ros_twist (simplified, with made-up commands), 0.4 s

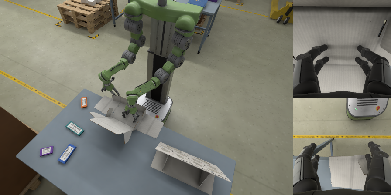R 440 -252 837, -12 -7 -99, -1 100 -7, 126, tips 19 -74 146, 18 74 147, -18 74 147, -18 -74 147. L 567 33 820, 17 -1 -98, 2 100 -1, 74, tips 18 45 146, 18 -45 146, -18 -45 147, -18 45 147. Base. Camera 1080 416 1959, -54 -25 -80, -46 89 2

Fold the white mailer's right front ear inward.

right_twist: {linear: {x: 0.127, y: 0.064, z: 0.011}, angular: {x: 0.14, y: 0.02, z: -0.01}}
right_gripper: {position: 0.126}
right_thumb: {thumb_x: 0.000, thumb_y: 0.000, thumb_z: 0.000}
right_index: {index_x: 0.000, index_y: 0.000, index_z: 0.000}
right_middle: {middle_x: 0.000, middle_y: 0.000, middle_z: 0.000}
right_ring: {ring_x: 0.000, ring_y: 0.000, ring_z: 0.000}
left_twist: {linear: {x: 0.001, y: 0.000, z: -0.001}, angular: {x: 0.00, y: 0.00, z: 0.00}}
left_gripper: {position: 0.095}
left_thumb: {thumb_x: 0.000, thumb_y: 0.000, thumb_z: 0.000}
left_index: {index_x: 0.000, index_y: -0.003, index_z: 0.000}
left_middle: {middle_x: 0.000, middle_y: 0.000, middle_z: 0.000}
left_ring: {ring_x: 0.000, ring_y: 0.000, ring_z: 0.000}
cmd_vel: {linear: {x: 0.000, y: 0.000}, angular: {z: 0.000}}
